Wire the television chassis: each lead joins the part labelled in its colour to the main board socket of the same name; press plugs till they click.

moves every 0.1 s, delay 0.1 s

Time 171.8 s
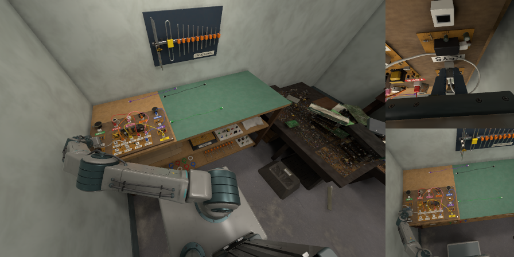C551 R346676362474577558408500460013e430595285

R500509501
R500512501498500499500
R500513501498500499500
R500512501
R500506501500500500500
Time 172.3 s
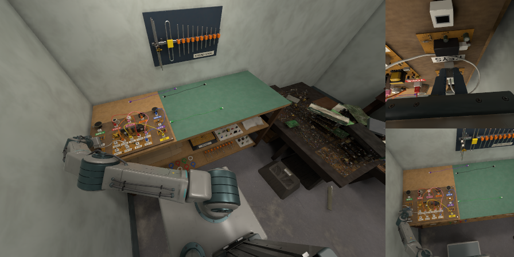C551 R346677362474577558408499460013e429596286

R500501501
R500500501500500500500
hold
hold
R500500501500500500510
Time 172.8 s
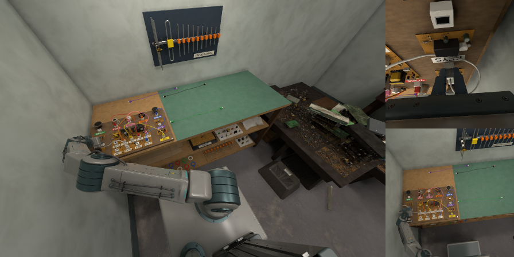C551 R347677362474577558408499460013e430595285

hold
hold
hold
R501499499500500500505
R502495496
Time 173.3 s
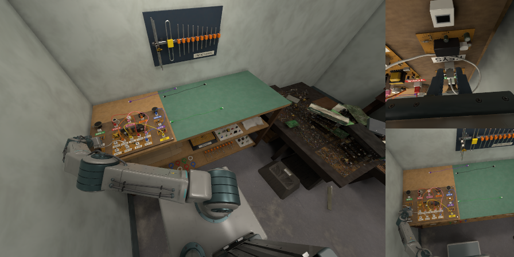C551 R347677362474577558408499460028e430595285

R505489493
R509476491e504477483
R515467493e507467483
R521459500
R528461510
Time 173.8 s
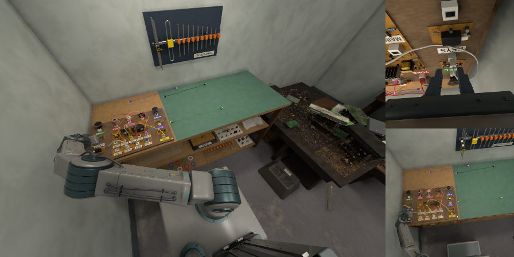C551 R352665359474577558408499460028e433582279

R536469521
R539479526
R536489525
R527495519
R515499511
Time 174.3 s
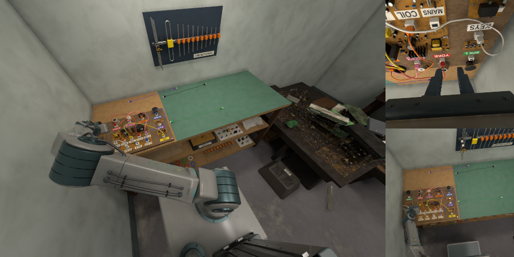C551 R369655370474577558408499460028e440566282

R506500504
hold
hold
hold
B503500500
B513500500
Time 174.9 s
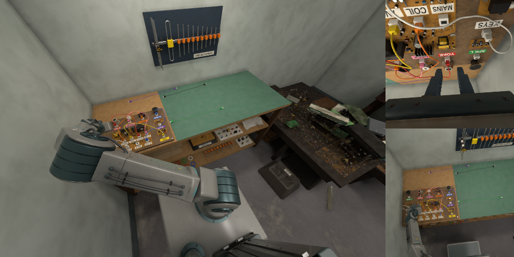C551 R370655371474577558408499460028e440566283

B526500500
B540500499
B552500499
B561500499
B566500499
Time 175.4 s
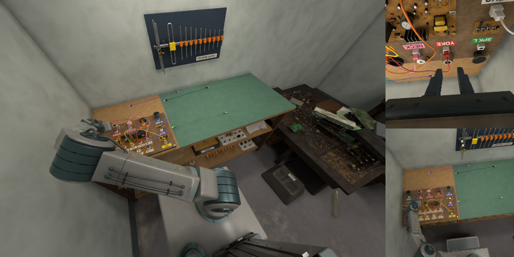C551 R370655371474577558408499460028e441566280

B567500499
B566500500
B561500500
B553500500
B542500500
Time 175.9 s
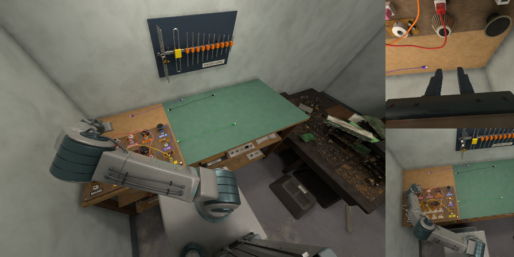C551 R370655371474577558408499460028e440566283

B529500500
B515500500
hold
hold
hold
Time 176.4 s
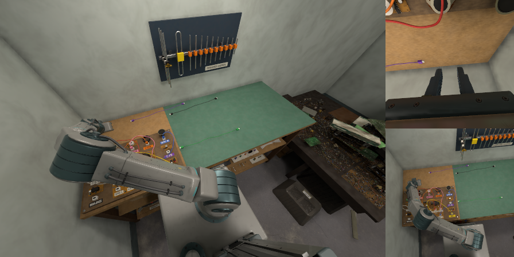C551 R370655371474577558408499460028e440566283

hold
R500500500
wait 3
R504500503500501503500
R509501506500503506500
R517502512499505510500
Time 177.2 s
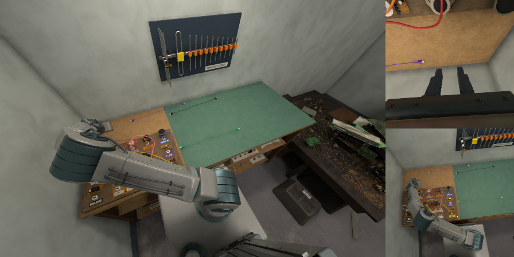C551 R372655372472576559408496462028e441565283

R523503516498506514500
R528503520497507517500
R530504521496508518500
R530504521495508518500
R531504521494508518500
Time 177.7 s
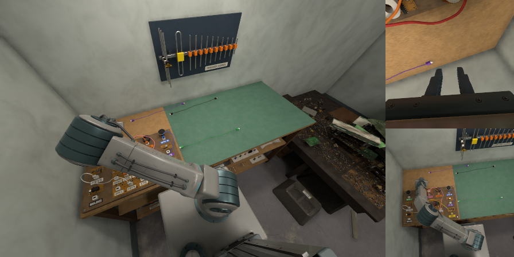C551 R383657380461571559408471473028e448556295

R531504522493507517500
R531504522492507517500
R531504522491506516500
R531504521490506516500
R531504521489506516500e544498549
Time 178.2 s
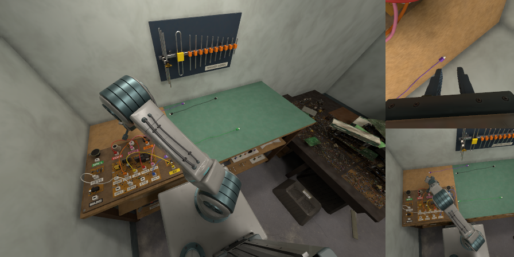C551 R399659391448565556418443490028e467550322

R531504522488506515500e545501546
R531504522487506514500e549504545
R531504522486506514500
R532506521485505513500
R531505521485505512500
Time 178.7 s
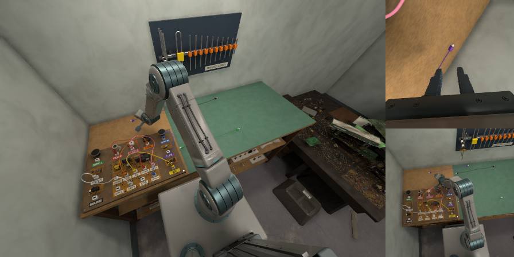C551 R415661402437562547437424516028e492552344

R531505521484505511500
R530505521484505511500
R530505521483504510500
R530505520482504509500
R530504520482504508500
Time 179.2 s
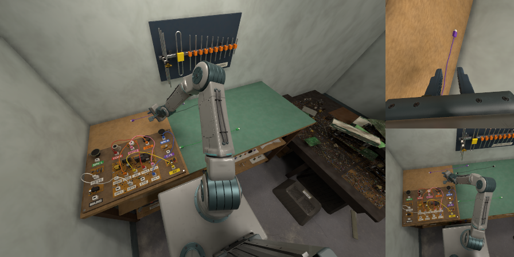C551 R429664412429562534453423543028e526566361

R529504519482504508500
R528504519482504507500
R527504519481504507500
R526503518481503506500
R526504517480503505500e526547500
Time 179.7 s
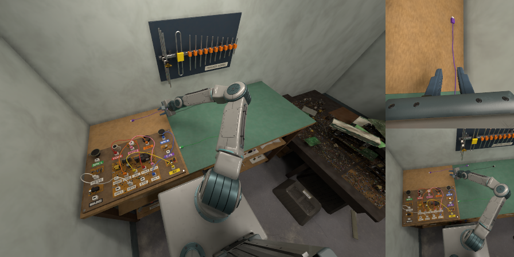C551 R441665421424562521465434567028e554594365

R525504516480503504500
R525504516480503504500
R524504516481502503500
R523504516480502502500
R522504515480502501500
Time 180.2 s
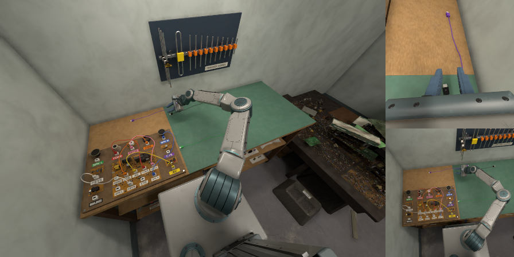C551 R454667429421562503472459587028e558608366

R522504515480502501500
R522506515480501500500
R520509515481501500500
R515511512484501500500
R511512509488501500500
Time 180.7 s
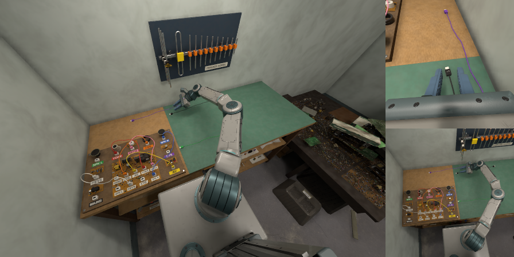C551 R464670437421559484474491596028e547616369

R506510506493500499500
R502507503496500499500
R501504501
hold
hold
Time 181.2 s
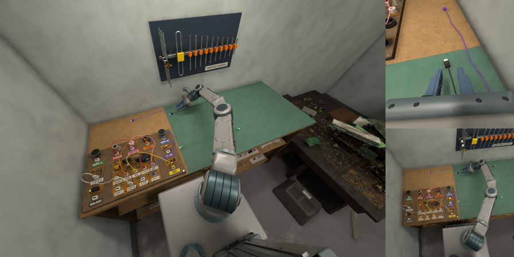C551 R467674439421558479474500597028e540620371

hold
hold
hold
R493503497
R486506494501499499500
R479511490502498498500e498502500
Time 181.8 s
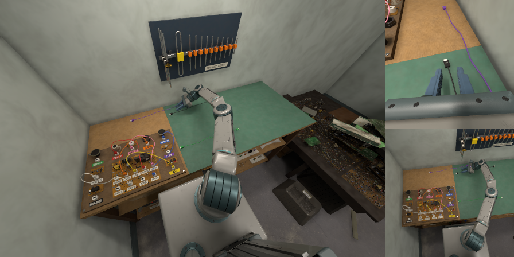C551 R464675438421558479474500597028e540620371

R476514490502498497500e495505500
R479515491e494505500
R486514495e494506500
R493511498
R497509499
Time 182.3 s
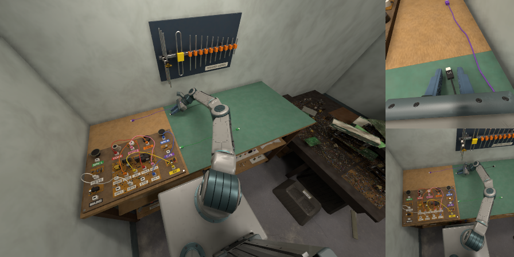C551 R456682435423561479472499596028e537622371

hold
hold
R500500500
R500500500500500500472
hold
hold
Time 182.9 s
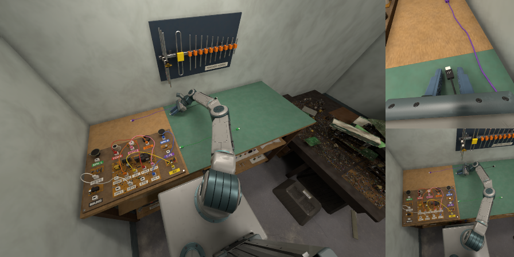C551 R455683435423561479472499596015e537623371

hold
R500498500
R500494500
R500489500
R500485500
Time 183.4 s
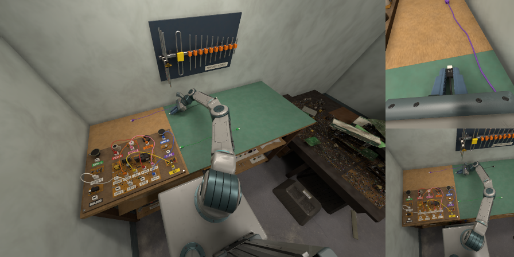C551 R455681435423561479472499596013e538621371

R500484500
R499486500
R500491500
R500496500
hold
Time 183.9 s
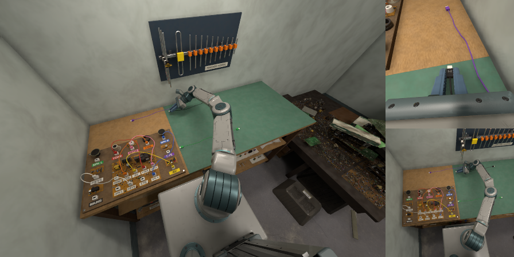C551 R455675435423561479472499596013e539618371

hold
hold
hold
R500500499
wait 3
R498499499503500500500
R497497498507500500500
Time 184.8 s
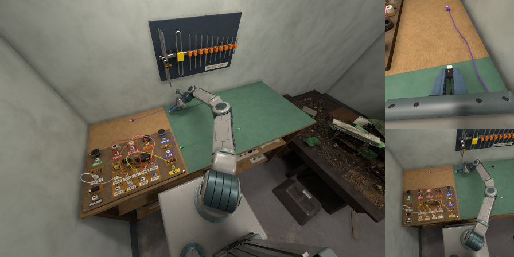C551 R455675434423561479472499596013e540617371

R494495497512499500500
R492493497516498500500
R490492496519498500500e522488495
R489491495520498500500
R489491494521498500500
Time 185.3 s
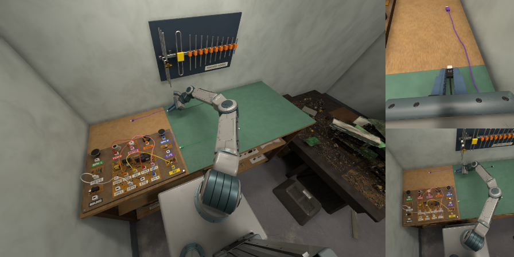C551 R452672433423564493470475592013e549611369

R488492495521497499500
R488493494520497498500
R488492495520497497500
R487492494520496496500
R486493493520496495500
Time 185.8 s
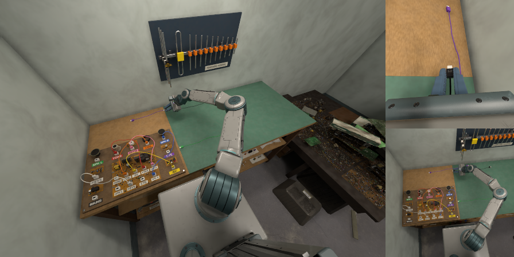C551 R446668430425565512465445576013e552601367

R485494493520496495500
R485493493520496495500
R485494493519495493500
R483494493518495492500
R483495493518495492500
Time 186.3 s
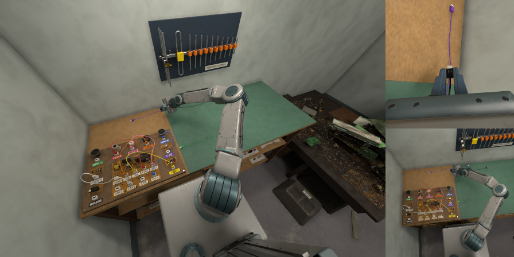C551 R438665426429565529454427550013e542583366

R483495492518495491500
R483496492518495490500
R482495492517494489500e425454476
R482495493516494488500e428464473
R483495493516494488500e433473471
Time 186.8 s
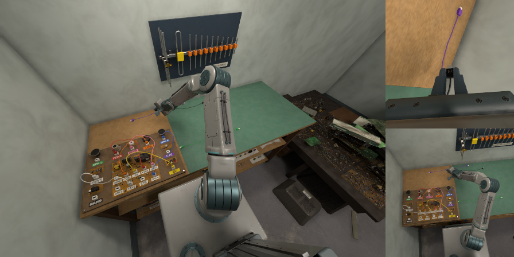C551 R430664422436565542438425522013e511560356

R483497492515495487500e438481471
R482497492514494486500e443487470
R482497492513494485500e448491470
R482497492512493484500e452495469
R482498491511493484500e456497469
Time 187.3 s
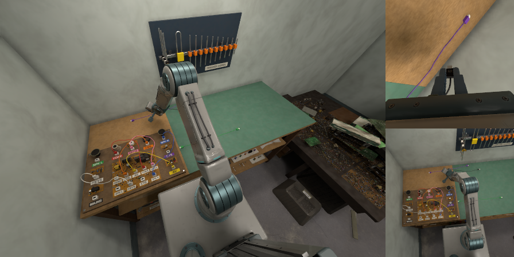C551 R421662419446566552421439497013e484554342

R482498491510493483500
R482497491509493483500
R482497492508492483500
R483497492507492482500
R483498492506492482500
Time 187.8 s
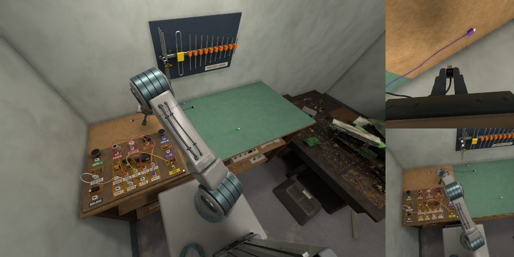C551 R413660414458571557409466477013e467554328

R482497491504492481500
R482497492503492482500
R479496491502492483500
R474496488501493486500
R465495484501496491500
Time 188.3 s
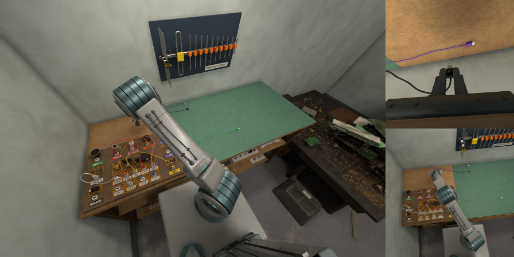C551 R403659410474578556408496462013e460557323

R458494480500498495500
R451492477500499498500
R450491477
R453492478
R458493480
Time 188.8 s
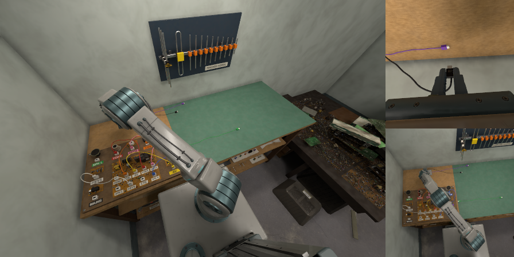C551 R379655398477580556409503459013e451564317

R466494484
R473496488
R483497492
R490498495
R496499498
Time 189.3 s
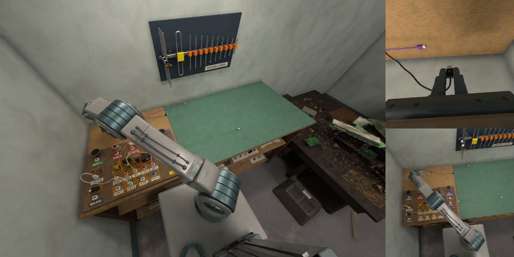C551 R367653393477580556409503459013e446570314

hold
hold
hold
B499500500
B490500500
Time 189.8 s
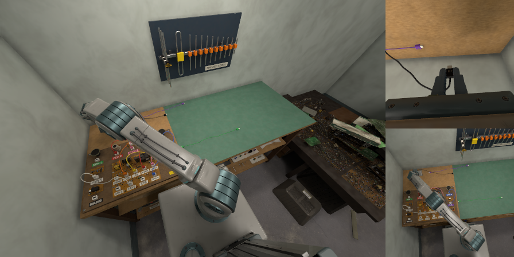C551 R366653393477580556409503459013e446570314

B475500500
B460500500
B454500501
B459500501
B474500501
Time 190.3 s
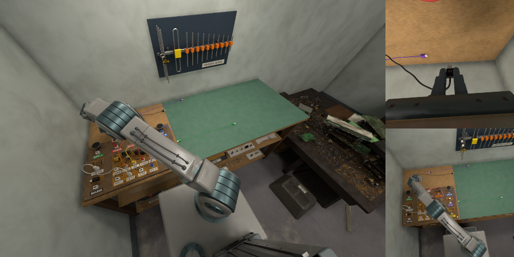C551 R366653393477579556409503459013e445570316

hold
hold
hold
hold
hold
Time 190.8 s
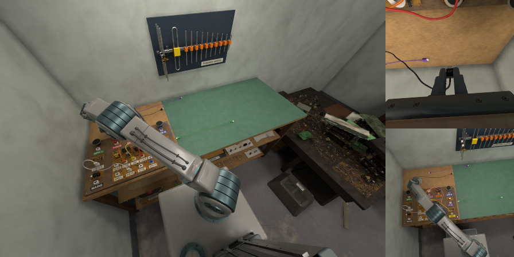C551 R366653393477580556409503459013e446570314

hold
hold
hold
R502499494
R505498487
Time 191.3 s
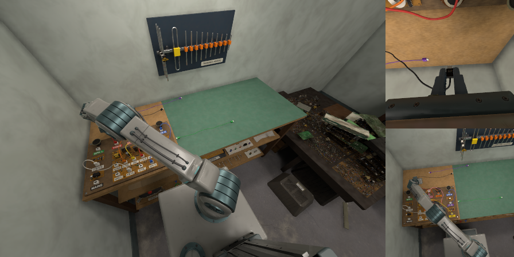C551 R366653392477580556409503459013e446570314

R509496474
R513496463
R516498452
R518499447
R519500445
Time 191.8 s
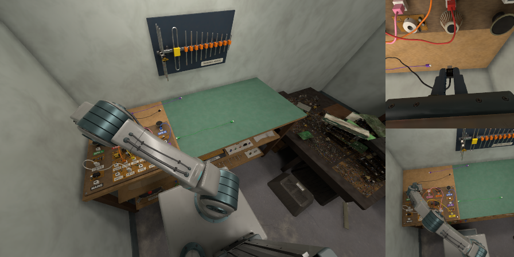C551 R373652373477579556409502459013e448557298

R519500445
R519500446
R519501446
R519502446
R518505446
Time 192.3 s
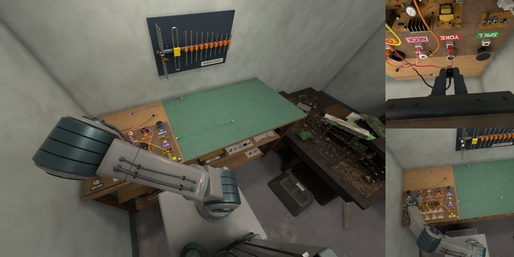C551 R383652346477579556409502459013e452548275

R517511449
R516518453
R513526463
R509531474
R505531485
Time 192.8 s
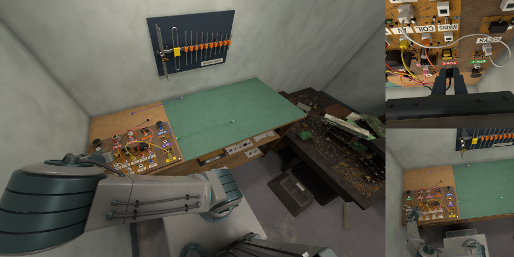C551 R390662325477579557409503459013e453551256

R502526492499500500500
R501518496
R501511499
R500505499
hold
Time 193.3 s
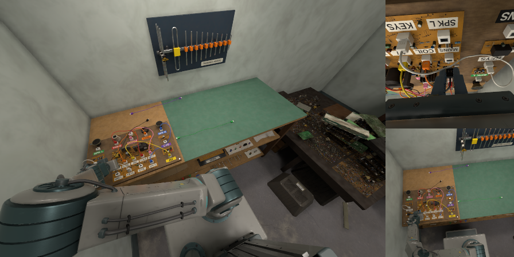C551 R391670323477580556409502459013e449557253

R500500500
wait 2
R500503501
R501506501
R500507500
R500506500
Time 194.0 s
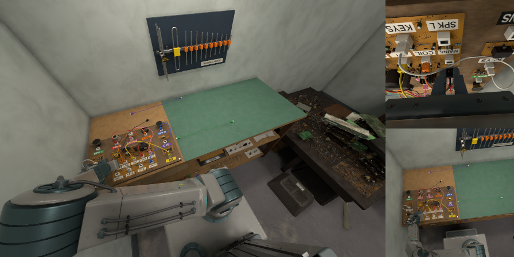C551 R391672323477580556409502459013e448559252

R500506500
R500507500
R500508500499500500500
R500509500
R500511500498500499500
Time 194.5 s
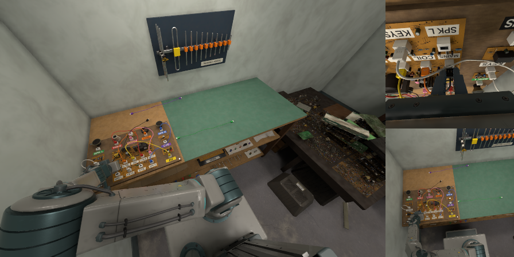C551 R391674323477580556409502459013e447561252

R500511500
hold
R501508500
R501504500
R501500500500500500500
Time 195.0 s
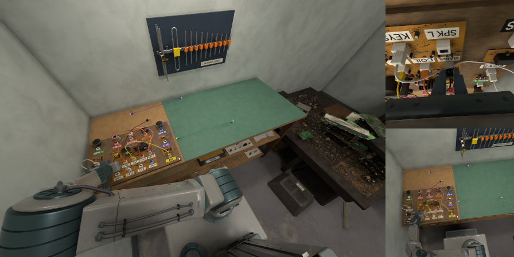C551 R391675323477580556409502459013e446561252

R501499500
hold
hold
R501498500500500500510
hold
